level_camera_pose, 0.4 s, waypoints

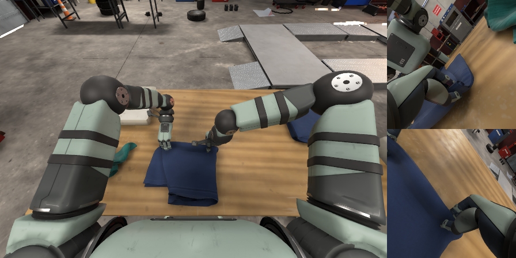R 66 551 280, -6 96 -26, -1 26 96, 6, tips 14 23 105, 18 42 106, 2 41 106, -11 41 103. L -131 550 283, 0 96 -29, 0 29 96, 5, tips 11 -24 104, 18 -41 105, 2 -42 106, -10 -39 102. Base. Head 0 55. Camera 1371, 0 82 57, 100 0 0
R517638320494596474499526596006t500500500i500500500m500500500r500500500 L467637321500596471500529596005t500500500i500500500m500500500r500500500 B500500500 E500500

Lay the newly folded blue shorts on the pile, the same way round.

R517632320495597477499523597000t503539481i497477487m502487493r501499498 L467632320500597477500523597000t506463482i497521488m502512494r501504498 E501500
